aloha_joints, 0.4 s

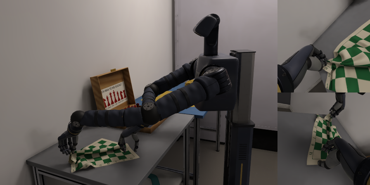R joints 66 -8 -94 83 28 -85 90, 480 173 32, 2 0 -100, 100 9 2, 38, tips 15 17 125, 21 70 126, 4 71 125, -13 71 122, -28 73 109. L joints 69 24 -58 36 81 -54 -35, 750 243 62, 1 -1 -100, -82 58 -2, 0, tips 16 -45 123, 21 -57 126, 4 -54 124, -12 -51 122, -28 -52 109. Torso joints 683. Base. Camera 328 1277 608, 8 -97 -24, -100 -7 -4
[1.200, 0.411, -1.010, 0.626, 1.412, -0.950, -0.608, 0.00, 0.016, -0.045, 0.123, 0.021, -0.057, 0.126, 0.004, -0.054, 0.124, -0.012, -0.051, 0.122, -0.028, -0.052, 0.109, 1.153, -0.133, -1.637, 1.447, 0.497, -1.492, 1.566, 0.39, 0.015, 0.017, 0.125, 0.021, 0.070, 0.126, 0.004, 0.071, 0.125, -0.013, 0.071, 0.122, -0.028, 0.073, 0.109, 0.683, 0.000, 0.000, 0.000]

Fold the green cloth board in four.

[1.199, 0.411, -1.009, 0.627, 1.412, -0.950, -0.609, 0.00, 0.017, -0.060, 0.115, 0.020, -0.043, 0.121, 0.004, -0.051, 0.123, -0.012, -0.051, 0.122, -0.028, -0.052, 0.109, 1.175, -0.147, -1.564, 1.356, 0.530, -1.730, 1.798, 0.34, 0.015, 0.023, 0.125, 0.021, 0.070, 0.126, 0.004, 0.070, 0.125, -0.013, 0.072, 0.122, -0.028, 0.073, 0.109, 0.683, 0.000, 0.000, 0.000]
